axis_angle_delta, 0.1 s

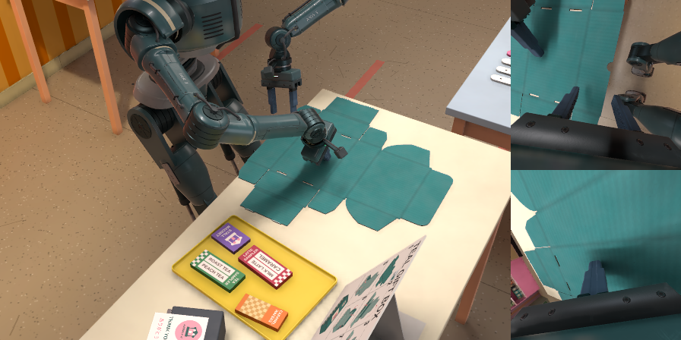R 444 -7 16, 1 48 -87, 1 -87 -48, 0. L 266 59 61, 26 -28 -93, -96 0 -27, 60. Base. Camera 1030 -1201 1179, -42 61 -68, 84 55 -3

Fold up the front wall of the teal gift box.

right position: -0.1 -0.1 -1.1; rotation: -0.90 0.43 -0.07 0.6; gripper: 0.0
left position: 0.4 0.3 -1.5; rotation: -0.25 0.97 0.03 0.1
base: 0.0 0.0 0.0
